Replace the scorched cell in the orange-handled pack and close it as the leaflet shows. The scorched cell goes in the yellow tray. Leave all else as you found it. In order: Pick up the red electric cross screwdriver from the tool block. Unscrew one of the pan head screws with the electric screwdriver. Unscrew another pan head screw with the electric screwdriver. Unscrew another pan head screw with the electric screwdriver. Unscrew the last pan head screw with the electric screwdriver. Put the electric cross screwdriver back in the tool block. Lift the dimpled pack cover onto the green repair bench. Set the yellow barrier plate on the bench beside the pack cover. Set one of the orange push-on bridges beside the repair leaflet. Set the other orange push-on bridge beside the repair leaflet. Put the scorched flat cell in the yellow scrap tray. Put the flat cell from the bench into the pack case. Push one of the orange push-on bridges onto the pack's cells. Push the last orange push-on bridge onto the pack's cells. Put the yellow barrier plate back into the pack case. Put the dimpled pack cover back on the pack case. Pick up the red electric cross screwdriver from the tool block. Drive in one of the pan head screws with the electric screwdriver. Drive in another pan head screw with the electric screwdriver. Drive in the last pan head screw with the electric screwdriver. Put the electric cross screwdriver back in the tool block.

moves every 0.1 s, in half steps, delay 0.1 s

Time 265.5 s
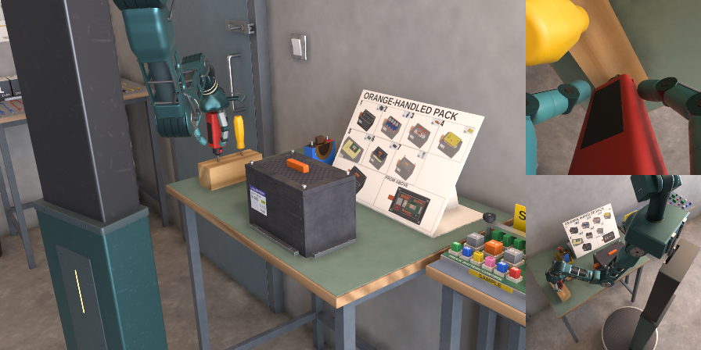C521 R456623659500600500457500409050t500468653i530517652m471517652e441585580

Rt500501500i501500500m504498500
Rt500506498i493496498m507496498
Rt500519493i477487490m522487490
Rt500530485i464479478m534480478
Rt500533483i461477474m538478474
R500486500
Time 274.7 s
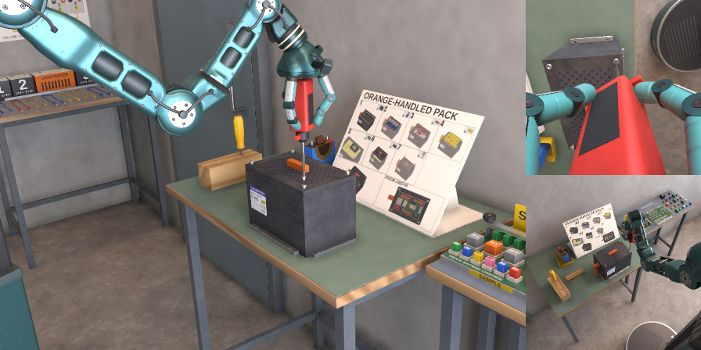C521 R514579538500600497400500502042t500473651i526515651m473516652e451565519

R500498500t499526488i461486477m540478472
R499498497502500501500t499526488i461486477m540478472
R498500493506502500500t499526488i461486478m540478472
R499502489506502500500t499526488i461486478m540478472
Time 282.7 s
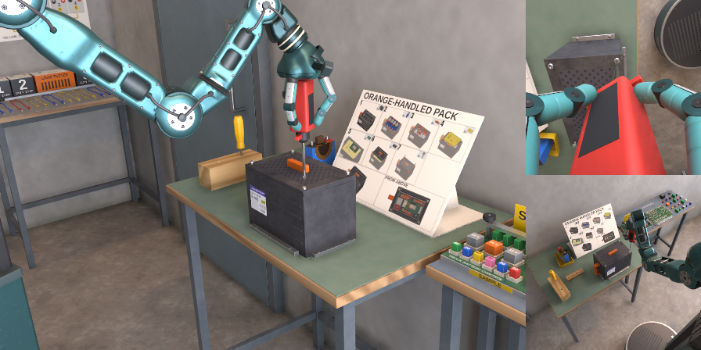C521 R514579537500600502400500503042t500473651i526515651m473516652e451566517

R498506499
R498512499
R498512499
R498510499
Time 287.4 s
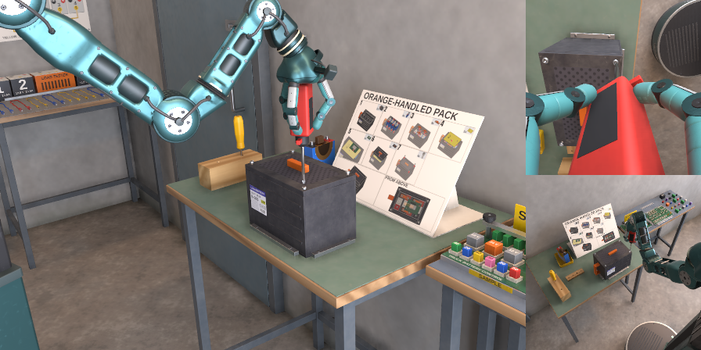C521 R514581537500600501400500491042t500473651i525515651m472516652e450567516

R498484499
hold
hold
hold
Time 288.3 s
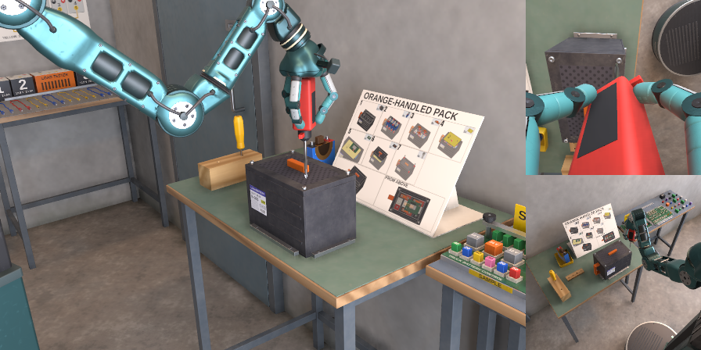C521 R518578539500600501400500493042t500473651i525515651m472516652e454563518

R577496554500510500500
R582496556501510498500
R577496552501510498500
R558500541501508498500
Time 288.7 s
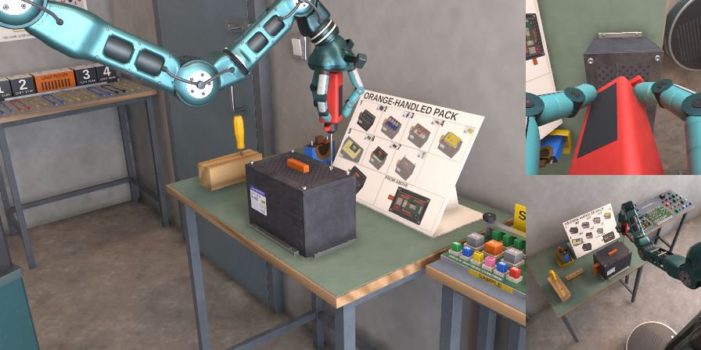C521 R535579550499600501400499500042t500473651i525515651m472516652e463548525

R537504528501506496500
R519506513
hold
hold
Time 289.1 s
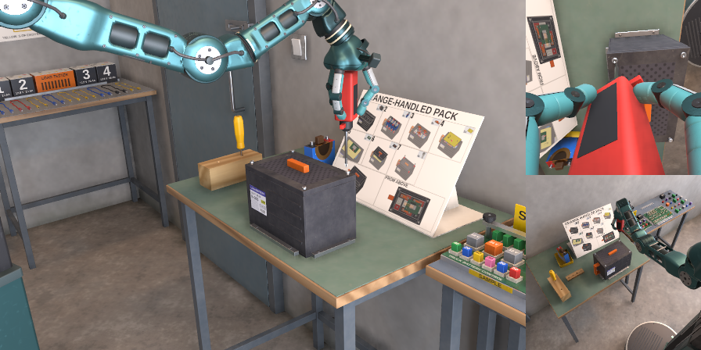C521 R540580554500600501400500503042t500473651i525515651m472516652e465542527

hold
R501502498
R503508497
R501510496502502501500
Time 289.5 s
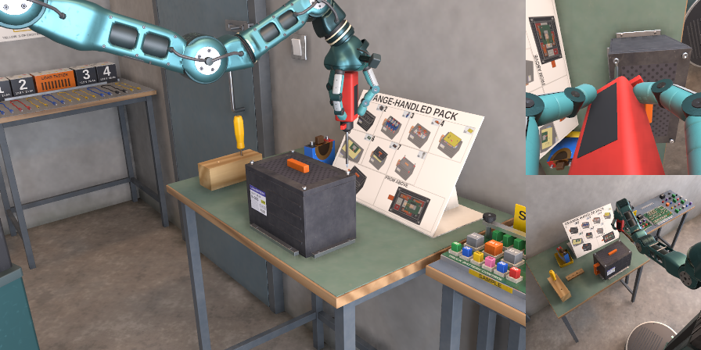C521 R540581554500600501400500503042t500473651i525515651m472516652e465542527

R501510498
R499508497
R498510499
R498516499
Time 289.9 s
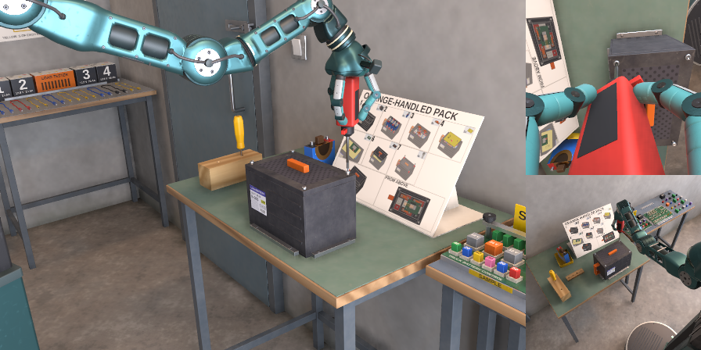C521 R540583553500600502400500503042t500473651i525515651m472516652e465543526

R498524499
R498526499
hold
hold
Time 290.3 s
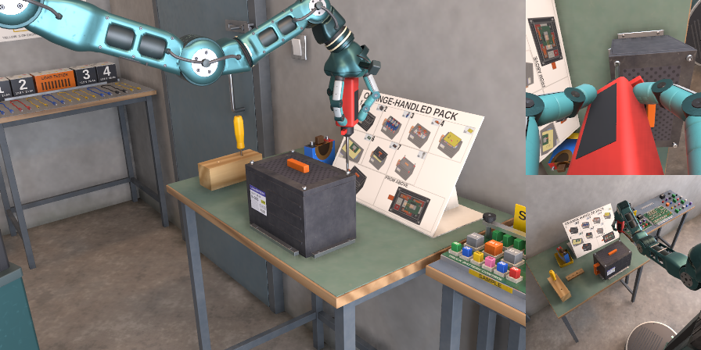C521 R540583553501600503400501503042t500474651i525515651m472516651e465543526

hold
R500526500
hold
hold
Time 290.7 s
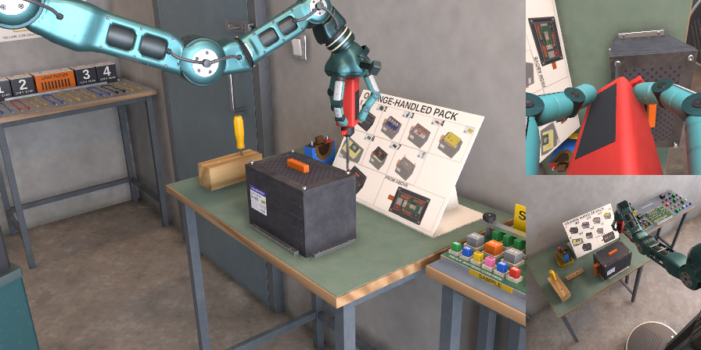C521 R540583553501600503400501503042t500474651i525515650m472516651e465543526

hold
hold
hold
hold
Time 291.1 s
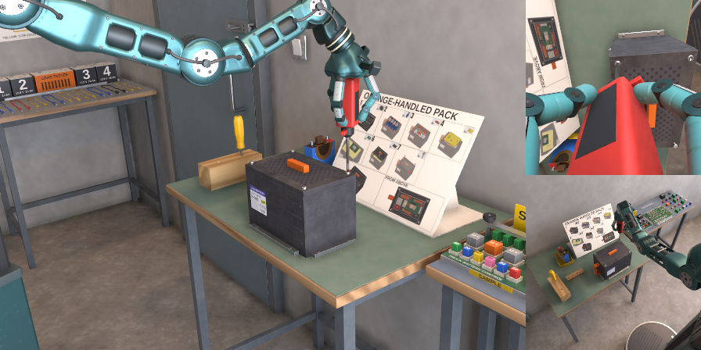C521 R540583553501600503400501503042t500474651i525515650m472516651e465543526

R498524499
hold
hold
R500524500
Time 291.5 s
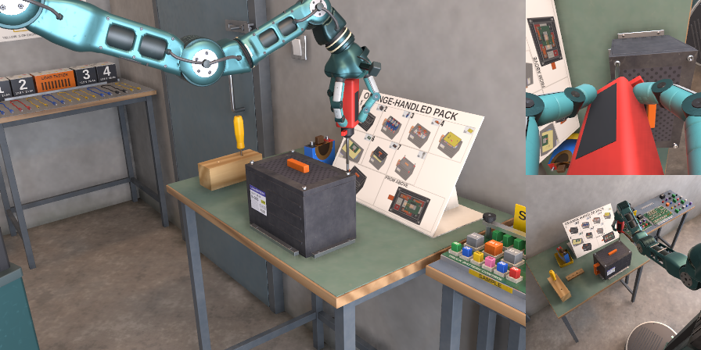C521 R540584553501600503400501503042t500474651i525515650m472516651e465543526

hold
Rt500529484i464479477
R498524499
hold
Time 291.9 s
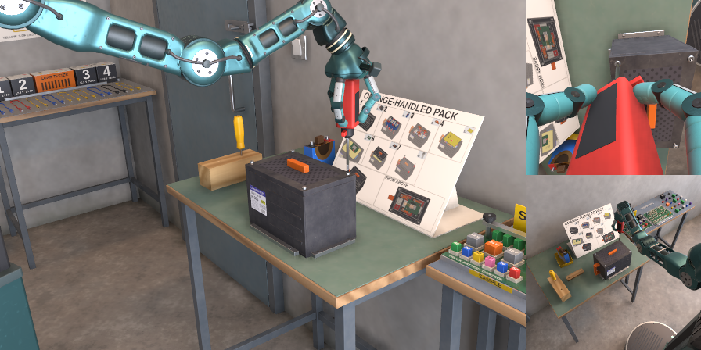C521 R540584553501600503400501503042t500474651i525515651m472516651e465543526

hold
hold
hold
hold
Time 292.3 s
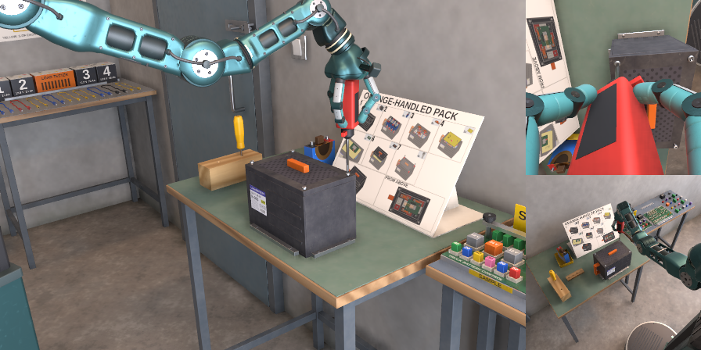C521 R540584553501600503400501503042t500474651i525515651m472516651e465543526

R500522500
hold
R498522499
hold
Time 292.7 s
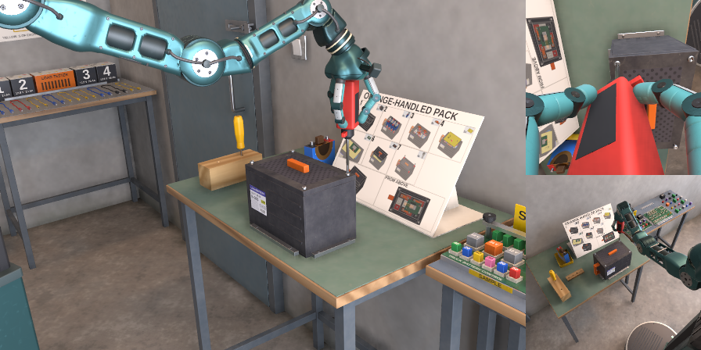C521 R540584553501600503400501503041t500474651i525515651m472516651e465543526

R500522500
hold
hold
hold
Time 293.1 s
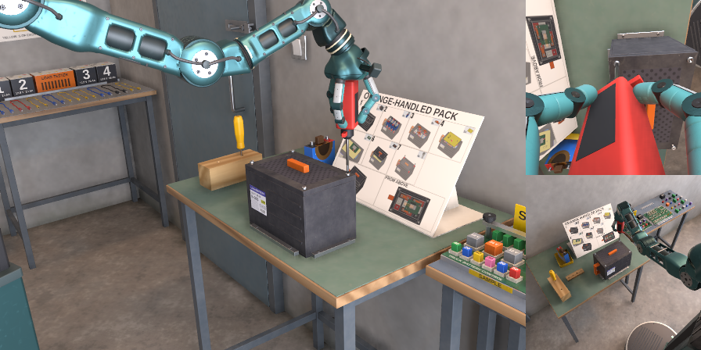C521 R540584553501600503400501501041t500474651i525515650m472516651e464544526

R500508500
R500496500497504501500
R502494501497498501500
R500494500500492500500
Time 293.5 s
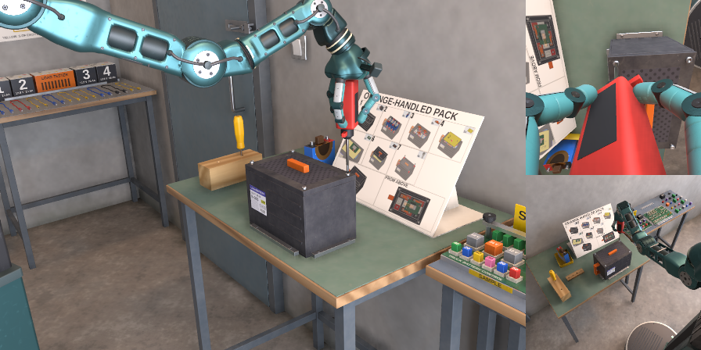C521 R540584553500600502400500500041t500474651i525515651m472516652e464544526

R500492500501488498500
R500490500501486498500
R500484500
R498478499
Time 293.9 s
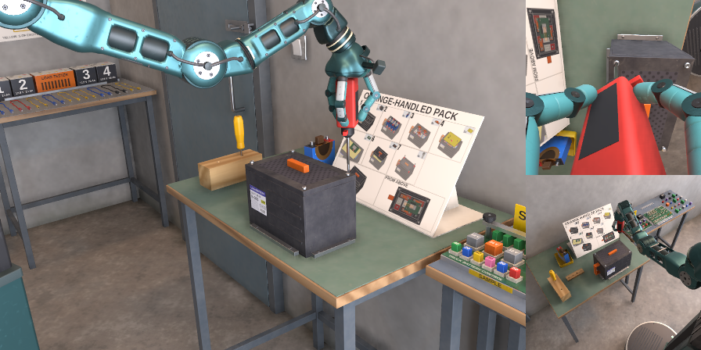C521 R540583553500600502400500492042t500474651i525515651m472516652e465544525

R500474500
R498476499
R498484499
hold
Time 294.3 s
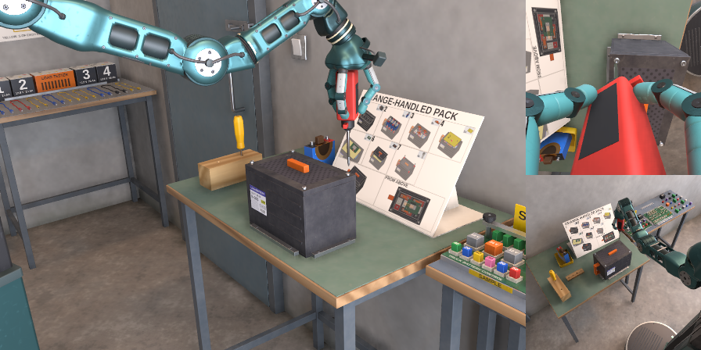C521 R540579553500600502400500492042t500474651i525515651m472516652e465543525

hold
hold
R483498524
R466496550t500528485i463479475
R451496574
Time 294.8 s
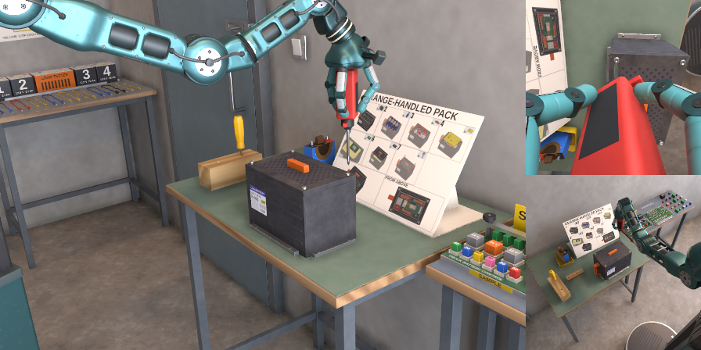C521 R540578555500600502400500492042t500474651i525515651m472516652e465543526

R446496583
R442498588
R441498585
R441498585
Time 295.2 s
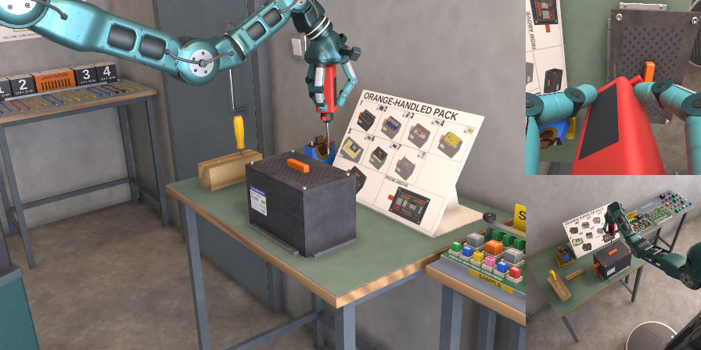C521 R529578571500600502400501492042t500474651i525515651m472516652e459544535

R443496584
R443496586
R446496583
R456502565
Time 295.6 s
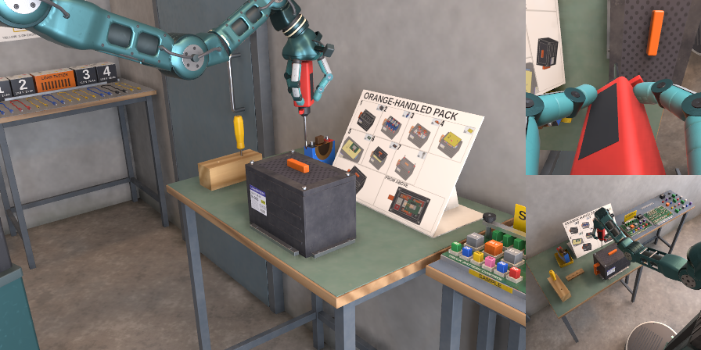C521 R516578591500600502400500492042t500474651i525515651m472516652e451541547

R471508541
R488506517
hold
R501496498
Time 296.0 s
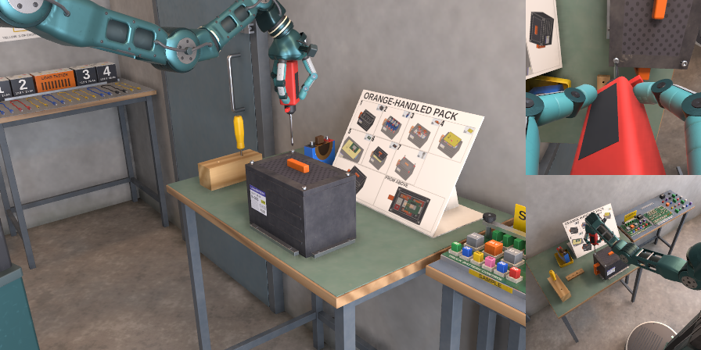C521 R511580599500600502400500492042t500474651i525515651m472516652e449540550

hold
R498498499
R500504500499498502500
R501508498501498504500
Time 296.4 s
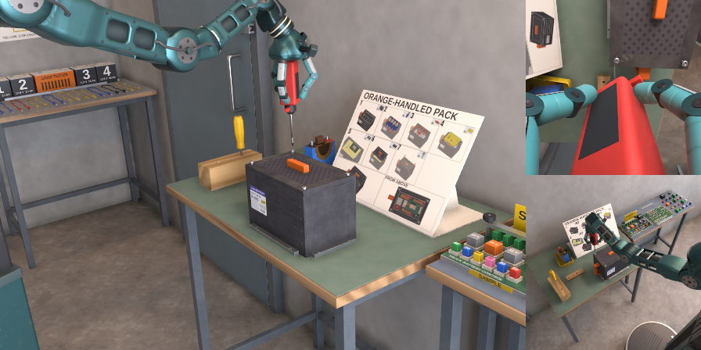C521 R511580599500600502400500492042t500474651i525515651m472516652e449540550

R501510496
R501510498
R500510500
R498510499
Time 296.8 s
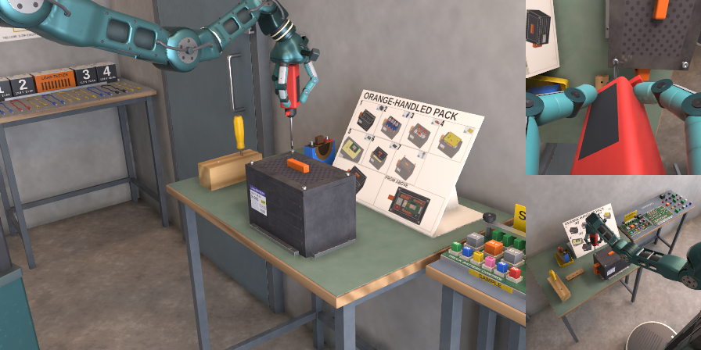C521 R511582598498600502400498491042t500474651i525515651m472516652e450540550

R498514499t500528486i463480475m540478474
R498524499
R498526499
hold
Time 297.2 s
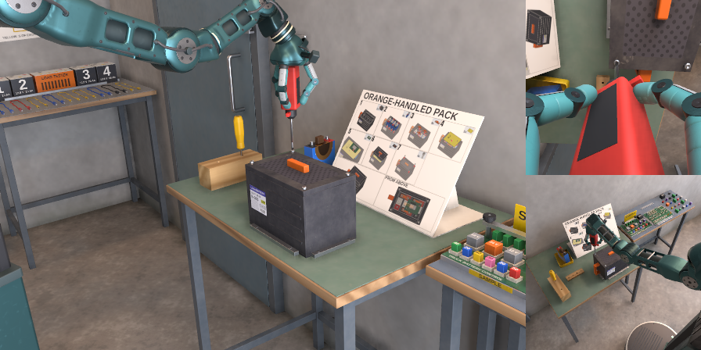C521 R511583599499600503400500491041t500474651i525515650m472516652e449540550

hold
hold
hold
R498526499i464480476m540478474
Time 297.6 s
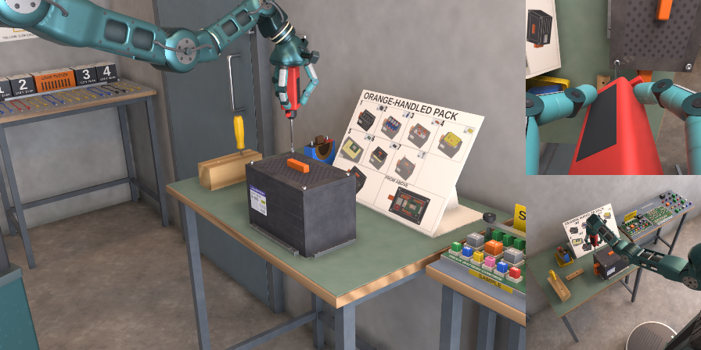C521 R511583599499600503400500491041t500474651i525515650m472516652e449541550

hold
hold
hold
hold
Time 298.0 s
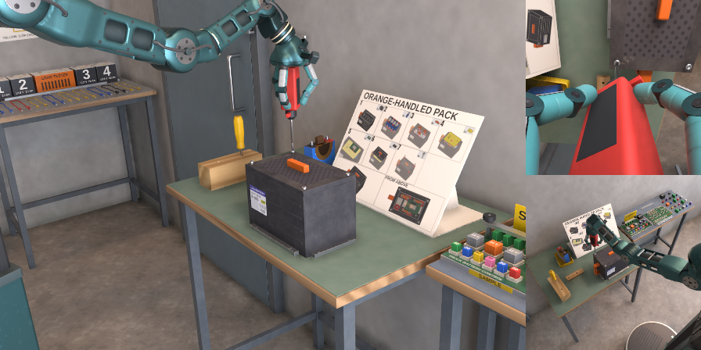C521 R511583598499600503400500491041t500474651i525515650m472516652e449541550

hold
R498524499
R498524499
Ri463480476m540478474
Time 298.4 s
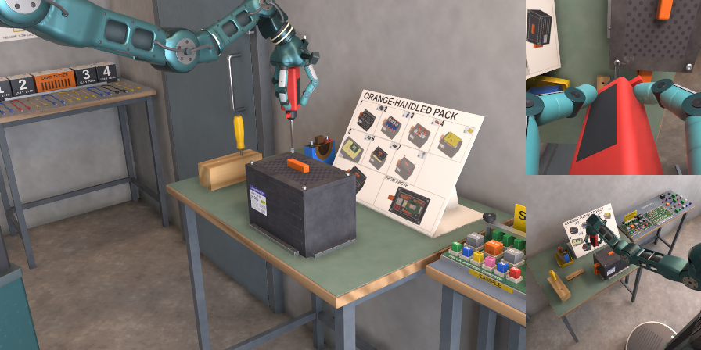C521 R511583598499600503400500491041t500474651i525515650m472516652e449541550

R498524499i463480476m540478474
Ri463480476m540478474
R498524499i463480476m540478474
Ri463480476m540478474
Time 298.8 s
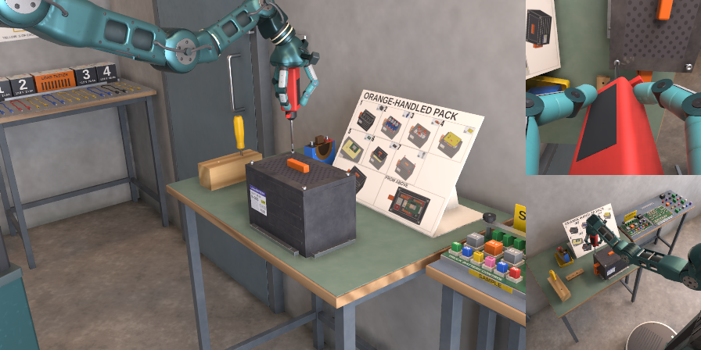C521 R511584598499600503400500491041t500474651i525515650m472516652e449541550

Ri463480476m540478474
R498524499i463480476m540478474
Ri463480476m540478474
Ri463480476m540478474
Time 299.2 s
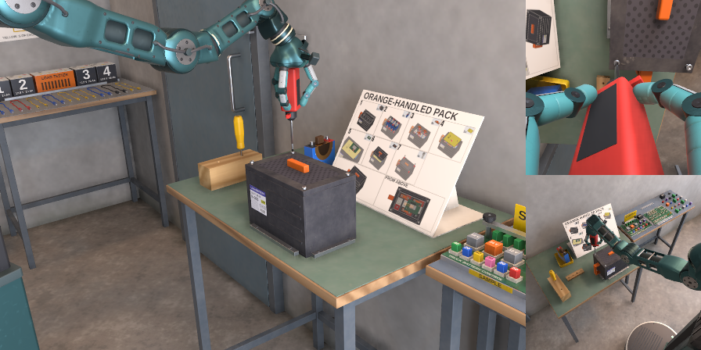C521 R511584598499600503400500491041t500474651i525515650m472516652e449541550

Ri463480476m540478474
R499524502i463481476m540478474
Ri463481476m540478474
R498524499i463481476m540478474
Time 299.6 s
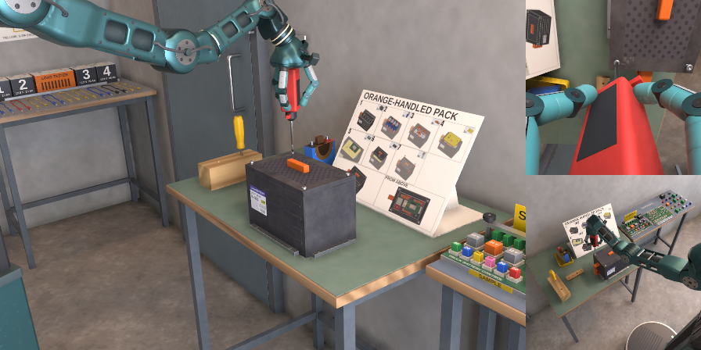C521 R511584599499600503400500491041t500474651i525515650m472516652e449541550

Ri463481476m540478474
Ri463481476m540478474
Rt500527486i463481476m540478474
Ri463481476m540478474
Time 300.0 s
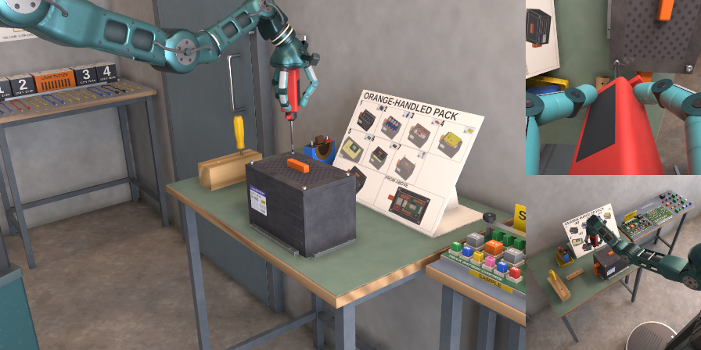C521 R511584598499600503401500489041t500474651i525515650m472516652e449541550

Ri463481476m540478474
Ri463481476m540478474
Ri463481476m540478474
Ri463481476m540478474
R498520499i463481476m540478474
R498508499i463481477m540478474
R498498499497502501500i463481477m540478474
